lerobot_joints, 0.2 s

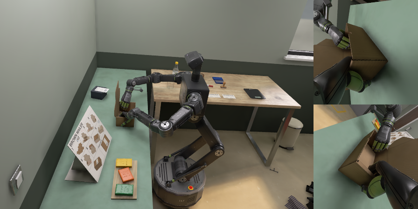R joints 67 36 -68 84 88 -60 -52, 557 -102 31, 26 -2 -97, 5 100 -1, 16, tips 14 32 123, 21 62 123, 4 62 124, -12 62 121, -28 64 109. L joints 68 45 -78 96 75 -40 -50, 563 121 20, 55 4 -83, -4 100 2, 4, tips 14 -32 124, 21 -51 124, 3 -52 125, -12 -52 122, -28 -52 109. Torso joints 401. Base. Camera 459 1694 1130, -8 -86 -50, -99 4 9
{"right_j1.pos": 67.4, "right_j2.pos": 35.9, "right_j3.pos": -68.3, "right_j4.pos": 83.8, "right_j5.pos": 88.4, "right_j6.pos": -60.3, "right_j7.pos": -52.4, "right_grip.pos": 16, "right_thumb_x.pos": 14.0, "right_thumb_y.pos": 31.6, "right_thumb_z.pos": 122.7, "right_index_x.pos": 21.2, "right_index_y.pos": 61.9, "right_index_z.pos": 123.5, "right_middle_x.pos": 4.0, "right_middle_y.pos": 62.4, "right_middle_z.pos": 123.8, "right_ring_x.pos": -12.5, "right_ring_y.pos": 62.2, "right_ring_z.pos": 121.3, "right_little_x.pos": -28.0, "right_little_y.pos": 64.3, "right_little_z.pos": 109.4, "left_j1.pos": 67.6, "left_j2.pos": 45.1, "left_j3.pos": -78.3, "left_j4.pos": 96.4, "left_j5.pos": 74.9, "left_j6.pos": -40.0, "left_j7.pos": -50.0, "left_grip.pos": 5, "left_thumb_x.pos": 13.7, "left_thumb_y.pos": -31.7, "left_thumb_z.pos": 124.4, "left_index_x.pos": 20.5, "left_index_y.pos": -50.8, "left_index_z.pos": 124.2, "left_middle_x.pos": 3.3, "left_middle_y.pos": -51.6, "left_middle_z.pos": 124.9, "left_ring_x.pos": -12.3, "left_ring_y.pos": -51.9, "left_ring_z.pos": 122.2, "left_little_x.pos": -28.0, "left_little_y.pos": -51.6, "left_little_z.pos": 109.3, "t1.pos": 401.3, "forward.pos": 0.0, "left.pos": 0.0, "turn_left.pos": 0.0}

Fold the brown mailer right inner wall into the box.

{"right_j1.pos": 67.2, "right_j2.pos": 35.7, "right_j3.pos": -68.5, "right_j4.pos": 83.6, "right_j5.pos": 88.5, "right_j6.pos": -60.3, "right_j7.pos": -52.3, "right_grip.pos": 1, "right_thumb_x.pos": 18.7, "right_thumb_y.pos": 56.4, "right_thumb_z.pos": 112.9, "right_index_x.pos": 20.7, "right_index_y.pos": 51.1, "right_index_z.pos": 119.9, "right_middle_x.pos": 4.2, "right_middle_y.pos": 57.4, "right_middle_z.pos": 122.2, "right_ring_x.pos": -12.5, "right_ring_y.pos": 58.2, "right_ring_z.pos": 120.4, "right_little_x.pos": -27.9, "right_little_y.pos": 64.2, "right_little_z.pos": 109.4, "left_j1.pos": 66.5, "left_j2.pos": 45.2, "left_j3.pos": -78.8, "left_j4.pos": 96.4, "left_j5.pos": 73.3, "left_j6.pos": -38.4, "left_j7.pos": -49.9, "left_grip.pos": 0, "left_thumb_x.pos": 16.9, "left_thumb_y.pos": -53.9, "left_thumb_z.pos": 117.4, "left_index_x.pos": 20.6, "left_index_y.pos": -44.4, "left_index_z.pos": 120.8, "left_middle_x.pos": 4.8, "left_middle_y.pos": -45.7, "left_middle_z.pos": 121.4, "left_ring_x.pos": -11.8, "left_ring_y.pos": -48.6, "left_ring_z.pos": 120.9, "left_little_x.pos": -27.3, "left_little_y.pos": -50.7, "left_little_z.pos": 108.6, "t1.pos": 401.0, "forward.pos": 0.0, "left.pos": -0.1, "turn_left.pos": 0.0}
